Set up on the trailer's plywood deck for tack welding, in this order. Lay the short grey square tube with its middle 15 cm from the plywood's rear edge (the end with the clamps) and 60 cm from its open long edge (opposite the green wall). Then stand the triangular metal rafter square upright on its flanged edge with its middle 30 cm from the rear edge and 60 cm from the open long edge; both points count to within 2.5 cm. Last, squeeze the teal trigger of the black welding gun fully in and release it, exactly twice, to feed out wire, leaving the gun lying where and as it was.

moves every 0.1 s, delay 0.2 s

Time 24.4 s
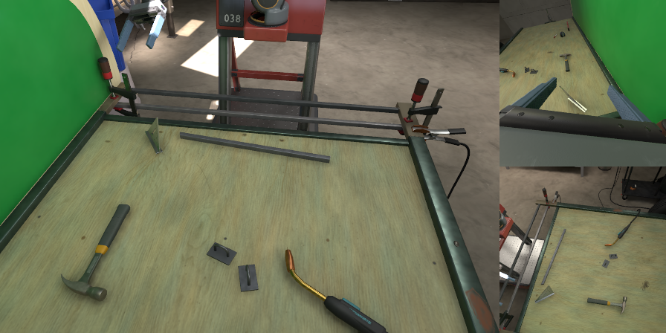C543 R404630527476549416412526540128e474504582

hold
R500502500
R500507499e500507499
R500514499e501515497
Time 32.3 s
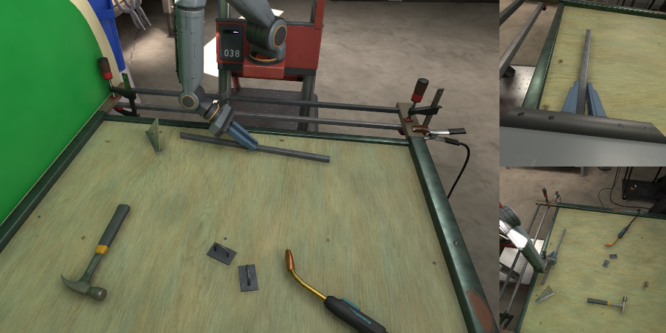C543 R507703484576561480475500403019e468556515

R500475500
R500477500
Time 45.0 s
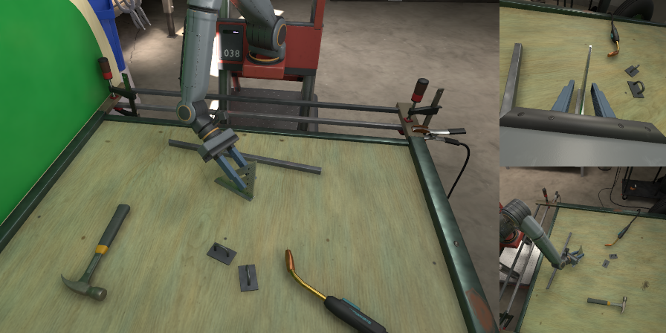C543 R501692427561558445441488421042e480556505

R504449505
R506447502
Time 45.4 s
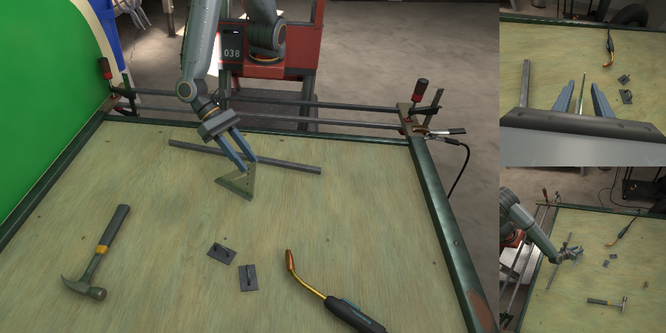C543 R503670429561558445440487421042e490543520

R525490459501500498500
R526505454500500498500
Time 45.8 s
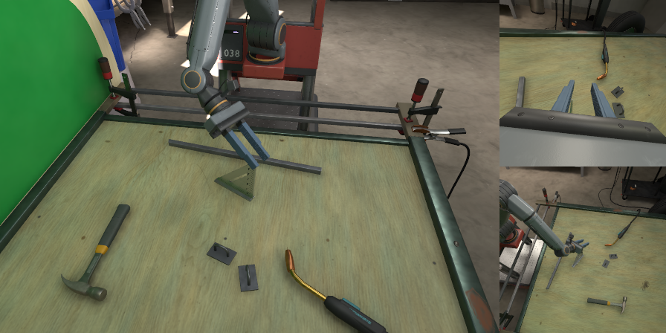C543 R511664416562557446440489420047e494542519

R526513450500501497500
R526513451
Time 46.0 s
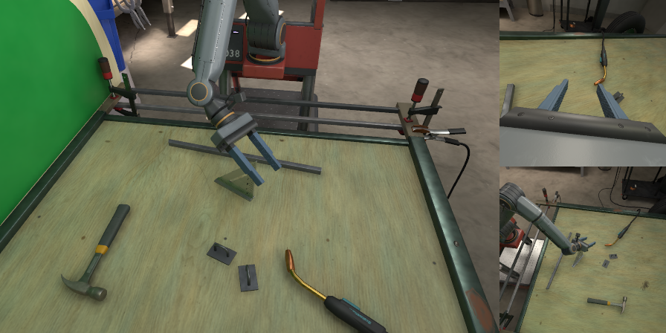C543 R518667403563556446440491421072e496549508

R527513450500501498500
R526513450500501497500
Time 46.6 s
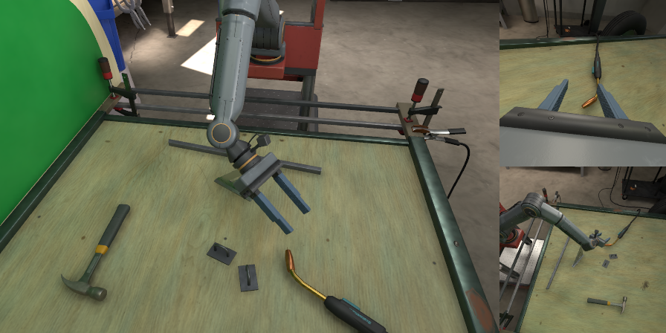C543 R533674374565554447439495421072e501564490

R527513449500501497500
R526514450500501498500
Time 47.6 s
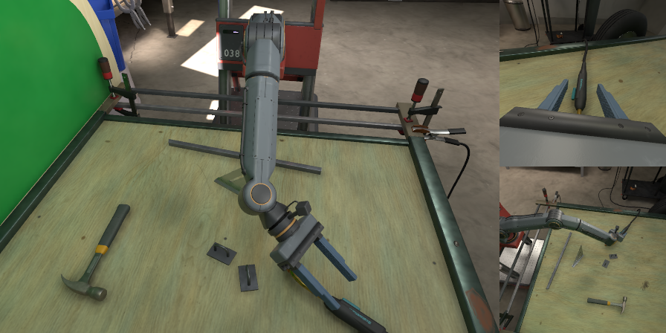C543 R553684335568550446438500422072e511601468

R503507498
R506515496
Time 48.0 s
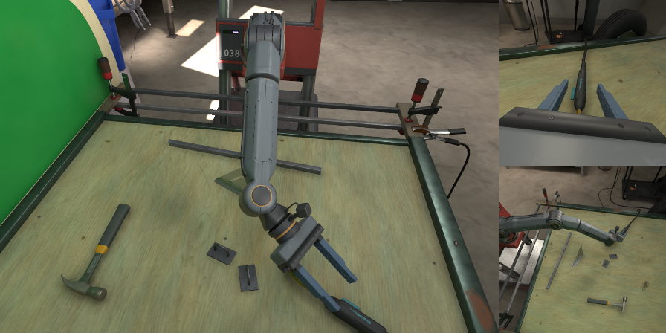C543 R553686334567550446438500422072e511602468

R511531493
R507524494
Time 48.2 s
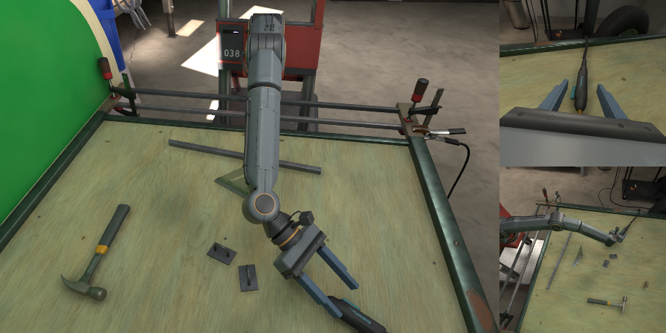C543 R556694333568550446438500422072e513611465

R504518496
R503513498
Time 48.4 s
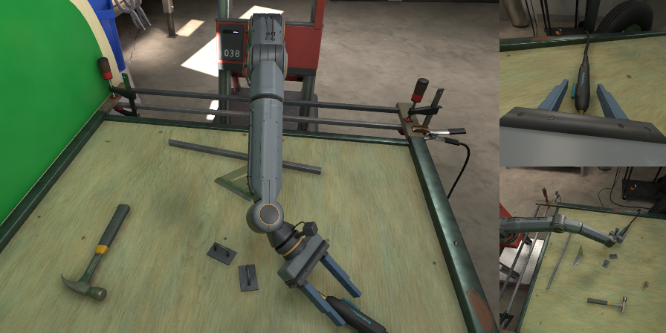C543 R558698331568550446438500422072e513614465

R502507499
hold
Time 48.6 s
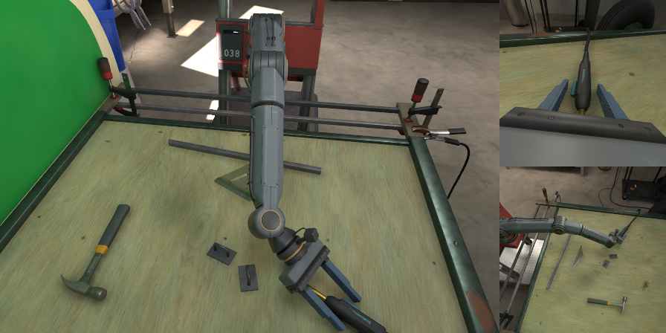C543 R558702331568550446438500422072e514619464

hold
R500500500500500500460
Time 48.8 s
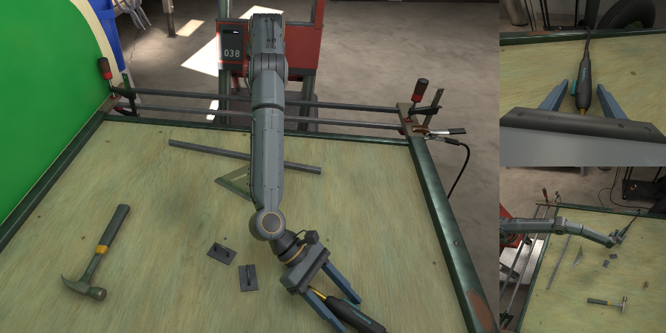C543 R559703331567550446438500422072e514621464

R500500500500500500460
R500500500500500499460
hold
R499500500500500500460
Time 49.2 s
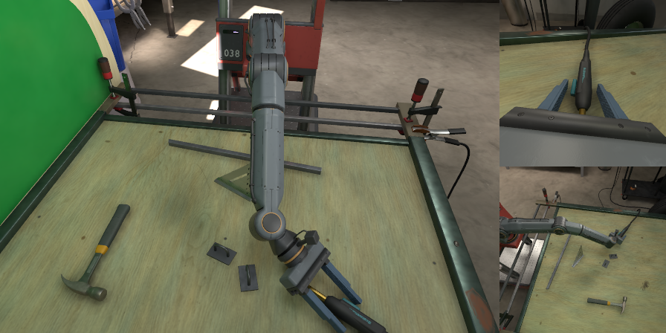C543 R559703331568550446438500422072e514621464

R499499500500500501460
R499499500500500500518
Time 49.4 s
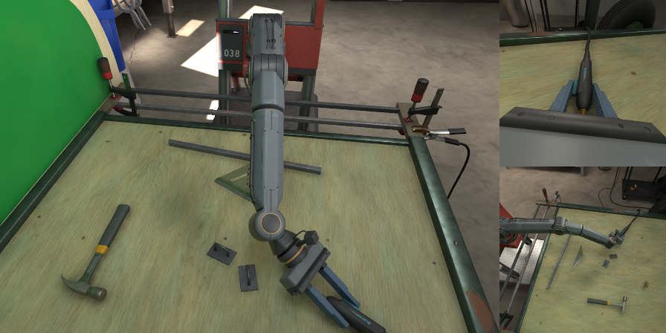C543 R559703331568550446438500422042e514621464

hold
hold
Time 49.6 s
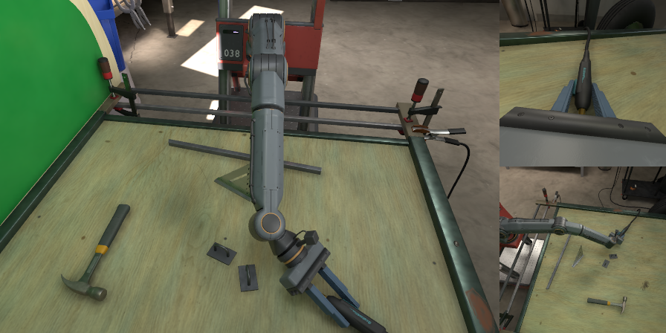C543 R559703331568549446438500422042e514621464

hold
hold
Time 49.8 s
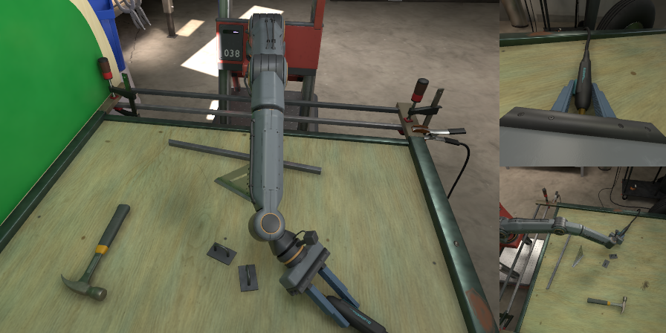C543 R559703331568550446438500422042e514621464

R500500500
R500501500500500500460
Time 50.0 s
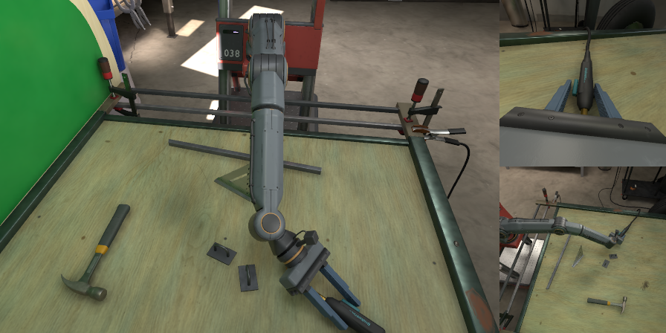C543 R558703331568550446438500422060e514621464

R500500500500500500460
R500499500500500500460
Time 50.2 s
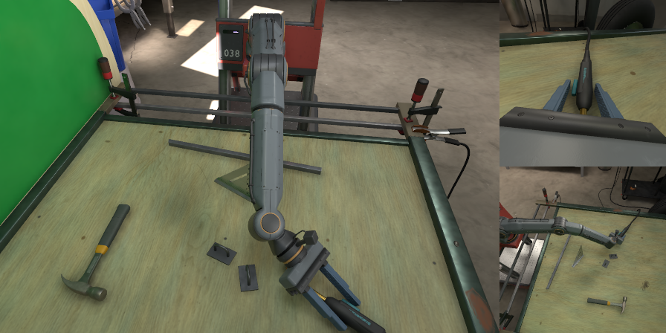C543 R559703331568550446438500422060e514621464

hold
hold
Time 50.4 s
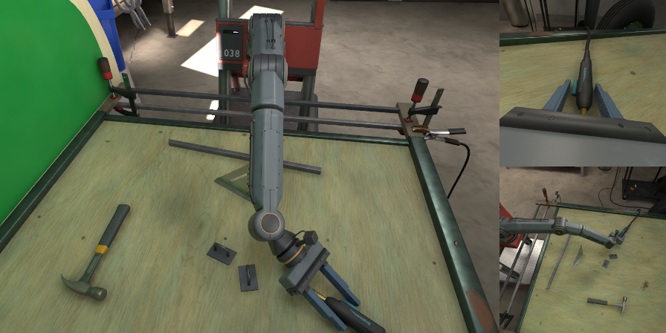C543 R558703331568550446438500422060e514621464

R500500500500500500460
R500500500500500500490
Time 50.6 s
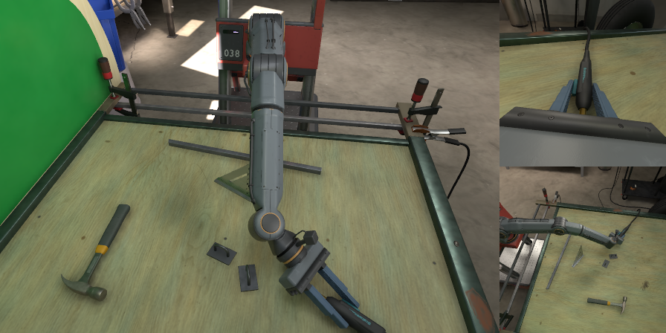C543 R558703330568550446438500422043e514621464

R500500500500500500490
R500500500500500500490
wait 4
R501500500
hold
hold
R500500500500500500523
hold
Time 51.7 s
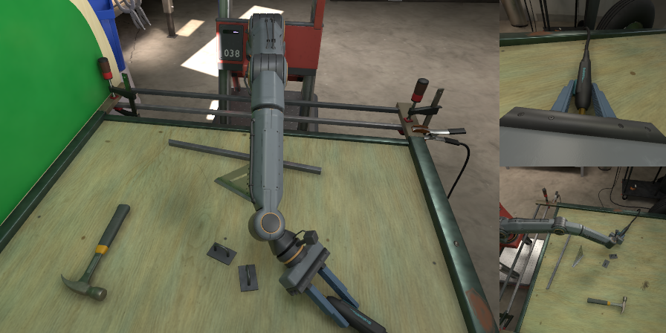C543 R558703330568550446438500422042e514621464

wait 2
R500500500
hold
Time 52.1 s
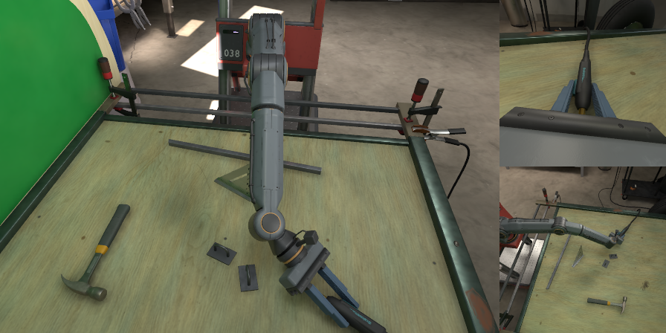C543 R559703331568550446438500422059e514621464

R500496500
R500488500
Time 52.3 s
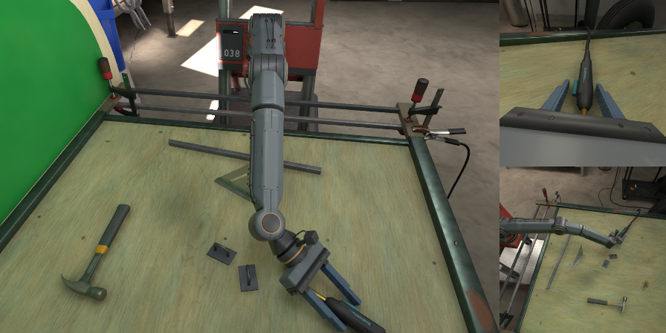C543 R559703331568550446438500422065e514621464

R499476501500500500540
R497464502500500500540
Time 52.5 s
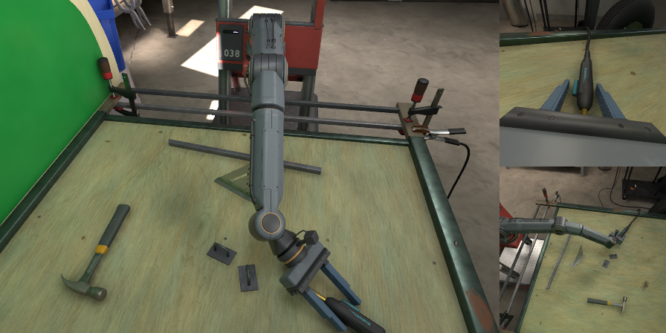C543 R559703331568550446438500422065e514620464

R492456506500500500540
R485452511501499500540
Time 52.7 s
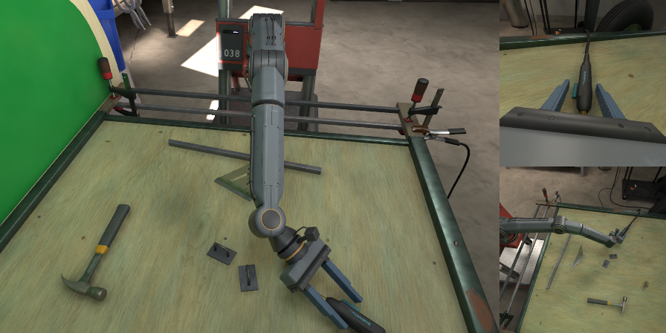C543 R559698331568550446438500422065e514617464

R480453515501499500540
R479459516500500501540
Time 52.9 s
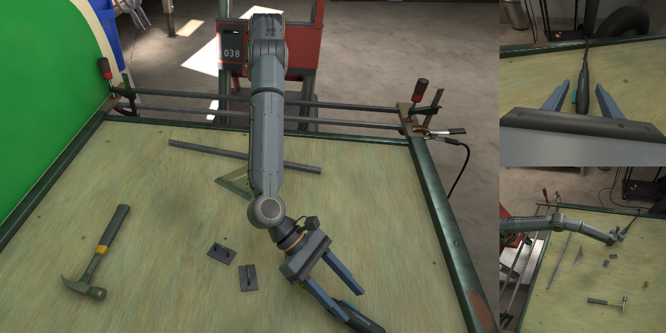C543 R557689332568550446437500422065e513609466

R482468514500500501523
R486476511
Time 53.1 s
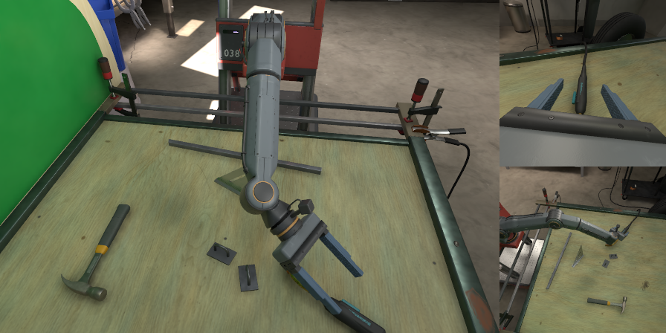C543 R553679335568550446438500422105e511599469

R492487507
R497493503
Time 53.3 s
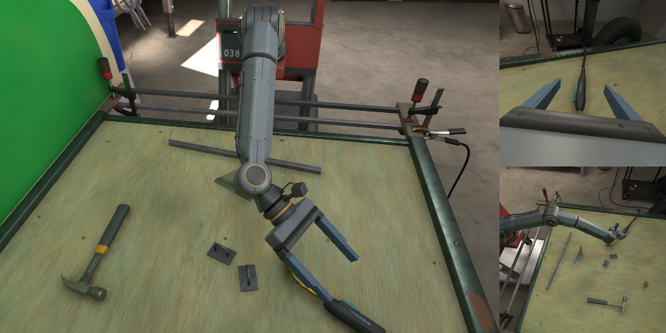C543 R548670339567550446437500422128e509589473

hold
hold
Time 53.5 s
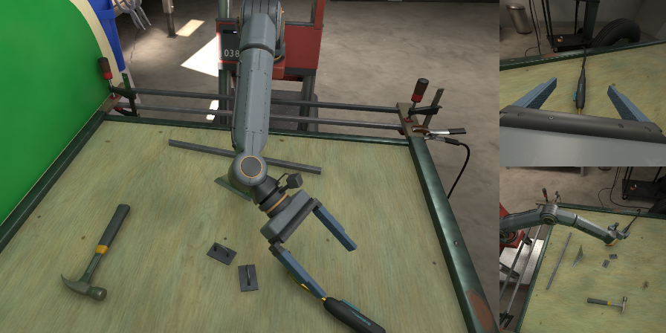C543 R547668340567550446438500422128e508587473

hold
hold
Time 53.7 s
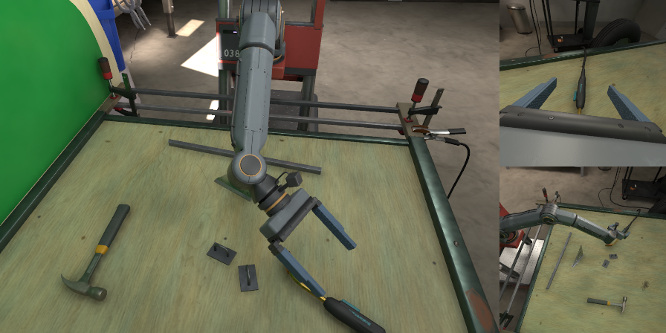C543 R547668340568550446438500422128e508587473

hold
hold
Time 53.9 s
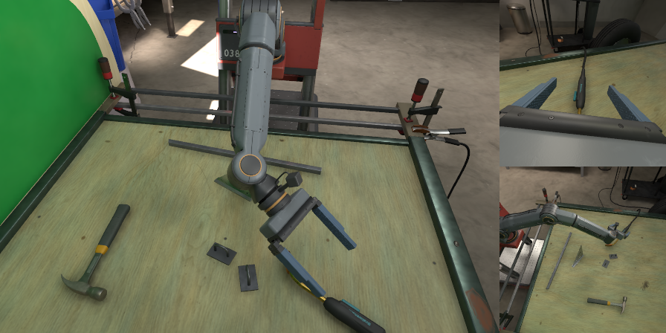C543 R547668340568550446438500422128e508587473

hold
hold
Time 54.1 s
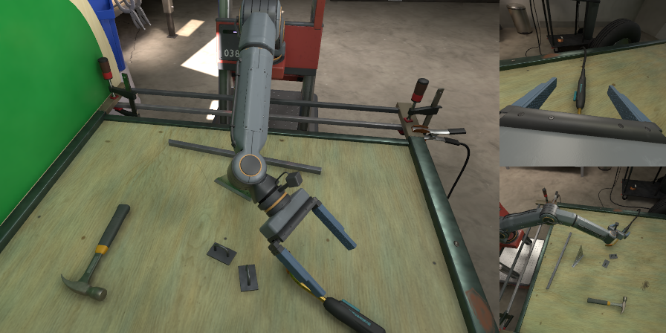C543 R547668340568550446438500422128e508587473

hold
hold
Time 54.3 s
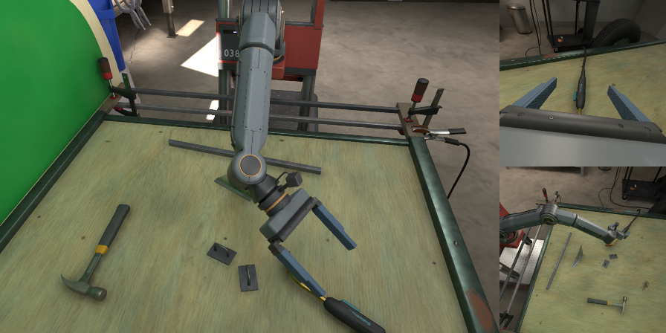C543 R547668340568550446438500422128e508587473

done
